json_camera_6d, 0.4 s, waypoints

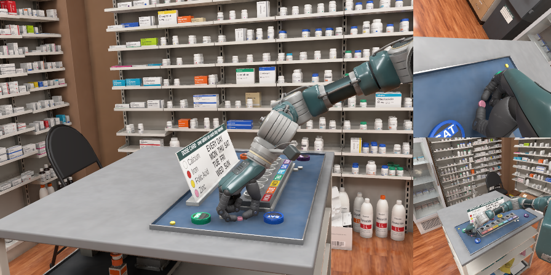R 73 188 934, 5 97 22, -95 11 -28, 4, tips 17 33 106, 18 60 108, 7 44 74, -10 40 66, -22 39 60. Base. Camera 379, -5 -98 -21
{"arm": {"position": [0.073, 0.188, 0.934], "rotation": [0.295, 0.197, -0.935, -0.954, 0.112, -0.278], "gripper": 0.004, "thumb": [0.017, 0.033, 0.106], "index": [0.018, 0.060, 0.108], "middle": [0.007, 0.044, 0.074], "ring": [-0.010, 0.040, 0.066], "little": [-0.022, 0.039, 0.060]}, "base": [0.000, 0.000, 0.000]}

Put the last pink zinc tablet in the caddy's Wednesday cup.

{"arm": {"position": [0.074, 0.188, 0.935], "rotation": [0.295, 0.199, -0.934, -0.954, 0.116, -0.277], "gripper": 0.000, "thumb": [0.018, 0.036, 0.105], "index": [0.019, 0.056, 0.106], "middle": [0.007, 0.044, 0.071], "ring": [-0.010, 0.040, 0.064], "little": [-0.021, 0.040, 0.058]}, "base": [0.000, 0.000, 0.000]}
